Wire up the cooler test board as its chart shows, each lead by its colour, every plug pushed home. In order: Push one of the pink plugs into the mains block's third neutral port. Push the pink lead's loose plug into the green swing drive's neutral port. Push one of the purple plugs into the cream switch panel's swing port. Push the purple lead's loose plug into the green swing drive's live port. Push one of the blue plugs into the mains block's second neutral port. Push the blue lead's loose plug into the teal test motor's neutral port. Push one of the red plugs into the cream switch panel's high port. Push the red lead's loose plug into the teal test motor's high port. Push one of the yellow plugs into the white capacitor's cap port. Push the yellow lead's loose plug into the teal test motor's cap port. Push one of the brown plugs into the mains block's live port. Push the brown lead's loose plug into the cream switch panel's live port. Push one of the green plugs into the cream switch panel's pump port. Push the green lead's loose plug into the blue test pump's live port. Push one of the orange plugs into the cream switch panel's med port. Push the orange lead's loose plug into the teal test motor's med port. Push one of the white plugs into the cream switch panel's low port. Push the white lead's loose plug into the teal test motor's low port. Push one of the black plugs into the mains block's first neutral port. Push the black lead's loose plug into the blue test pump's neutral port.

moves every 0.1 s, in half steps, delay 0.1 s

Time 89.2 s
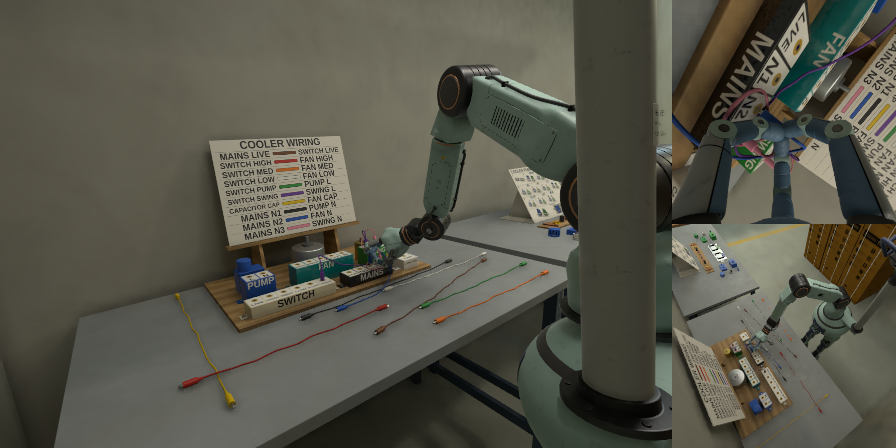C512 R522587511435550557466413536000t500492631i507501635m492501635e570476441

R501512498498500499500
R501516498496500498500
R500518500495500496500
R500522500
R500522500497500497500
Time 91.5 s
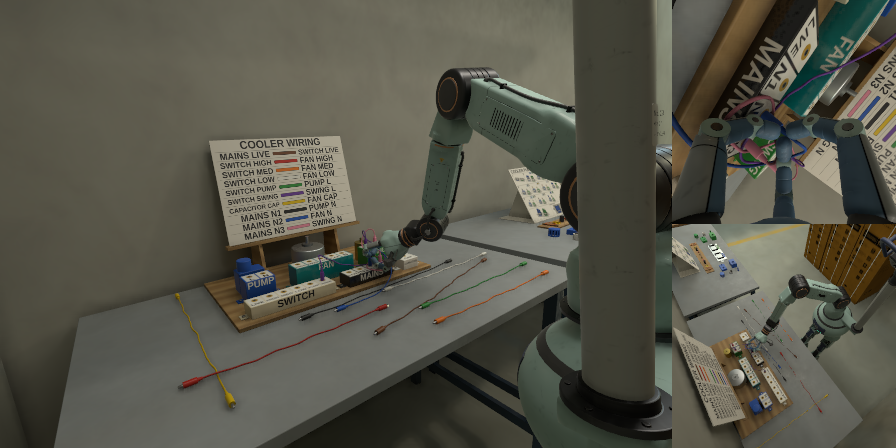C512 R522589511436553556464415538016t500485631i514508632m486508632e570477441

Rt500493503i503502501m493504501
Rt500493503m499501501
R503498497t500492503i500499500m501499500
R510488491t500492503m502498500
R521474480
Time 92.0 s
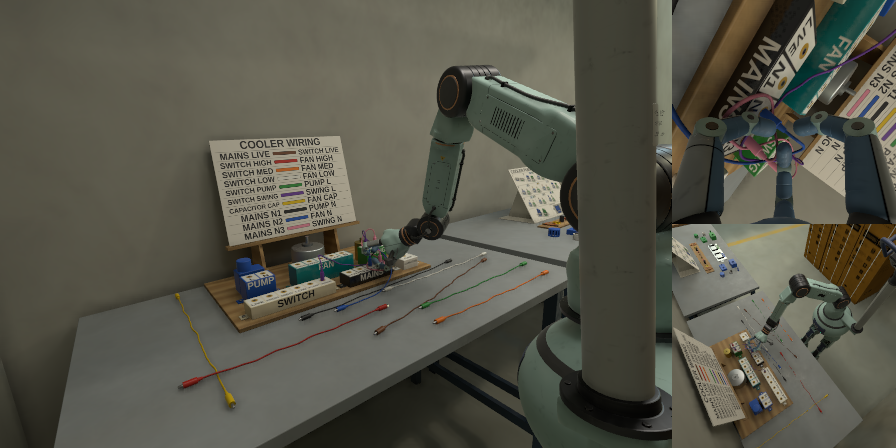C512 R522588511436553556463415539024t500480633i517510633m482511633e570476441

R534458470t500499500i499500500
R540450466495504502500t500504499m501500500
R538450466485508505500
R525458469476512505500
R509472471471514508500
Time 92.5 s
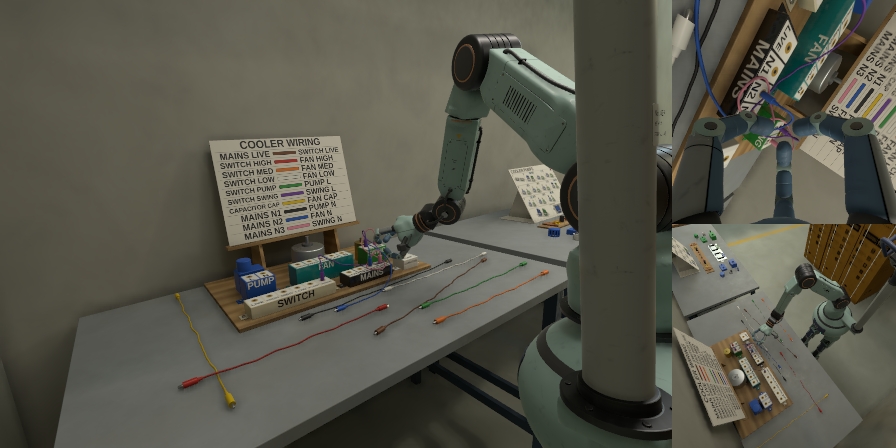C512 R532576503438556555468418546023t500480633i516510633m483510632e575463434

R495484474469516507500t500501499
R486494475467516506500
R483498474467516506500
R483500474467516506500
R482502475466518504500
